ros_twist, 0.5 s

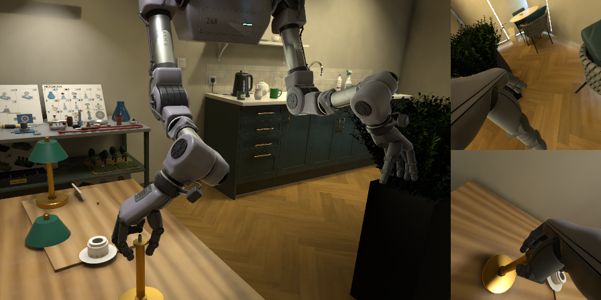R 466 -369 904, -3 1 -100, -12 -99 -1, 22, tips 15 28 124, 22 65 126, 5 66 126, -11 40 66, -27 37 59. L 534 282 1016, 19 -4 -98, 8 -100 5, 96, tips 15 12 123, 26 -105 124, 5 -106 125, -16 -106 122, -40 -102 103. Base. Camera 1093 -501 1303, -86 43 -27, 43 90 5

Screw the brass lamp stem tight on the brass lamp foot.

right_twist: {linear: {x: -0.002, y: 0.006, z: 0.000}, angular: {x: 0.03, y: -0.04, z: 1.90}}
right_gripper: {position: 0.023}
right_thumb: {thumb_x: 0.000, thumb_y: 0.000, thumb_z: 0.000}
right_index: {index_x: 0.000, index_y: 0.000, index_z: 0.000}
right_middle: {middle_x: 0.000, middle_y: 0.000, middle_z: 0.000}
right_ring: {ring_x: 0.000, ring_y: 0.000, ring_z: 0.000}
right_little: {little_x: 0.000, little_y: 0.000, little_z: 0.000}
left_twist: {linear: {x: 0.000, y: 0.000, z: 0.000}, angular: {x: 0.00, y: 0.00, z: 0.00}}
left_gripper: {position: 0.096}
left_thumb: {thumb_x: 0.000, thumb_y: 0.000, thumb_z: 0.000}
left_index: {index_x: 0.000, index_y: 0.000, index_z: 0.000}
left_middle: {middle_x: 0.000, middle_y: 0.000, middle_z: 0.000}
left_ring: {ring_x: 0.000, ring_y: 0.000, ring_z: 0.000}
left_little: {little_x: 0.000, little_y: 0.000, little_z: 0.000}
cmd_vel: {linear: {x: 0.000, y: 0.000}, angular: {z: 0.000}}
